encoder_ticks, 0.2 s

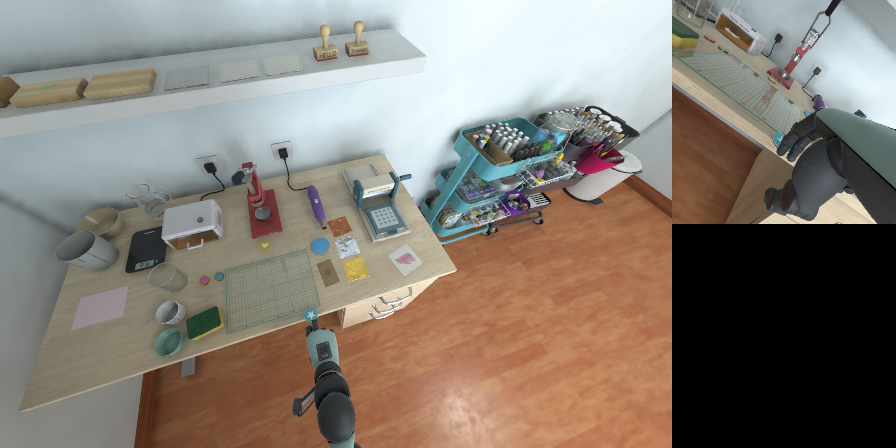R joints -2 -27 124 2 -46 0, 348 16 756, 24 0 -97, 97 0 24, 42, tips 15 18 124, 23 74 125, 5 76 125, -11 40 66, -27 37 59. Torso joints 236. Base. Head -17 57. Camera 267 -21 1508, 52 -16 -84, -30 -96 0
2031,1739,3457,2071,1527,2043,42,15,18,124,23,74,125,5,76,125,-11,40,66,-27,37,59,236,0,0,2048,1853,2701

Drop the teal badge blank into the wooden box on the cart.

2040,1717,3408,2058,1701,2050,37,15,21,124,23,74,125,5,75,125,-11,40,65,-27,38,59,236,0,0,2048,1853,2701
